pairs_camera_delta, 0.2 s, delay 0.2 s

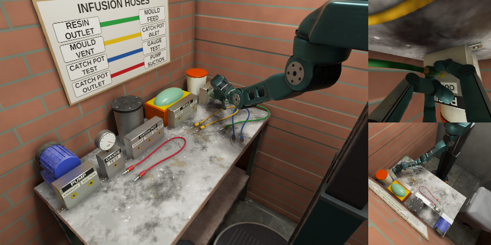R 198 -163 1377, -19 10 98, -91 -40 -13, 25, tips 0 29 107, 15 9 150, -13 8 149. Base. Camera 705, 0 -82 -57

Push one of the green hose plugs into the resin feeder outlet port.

position x=-15 y=-6 z=+8 rotation rx=+0.1 ry=-0.2 rz=+0.0 grip=-15 thumb thumb_x=+0 thumb_y=+0 thumb_z=+0 index index_x=-13 index_y=-7 index_z=-7 middle middle_x=+11 middle_y=-6 middle_z=-6 | base forward=+0 left=+0 turn_left=+0.0
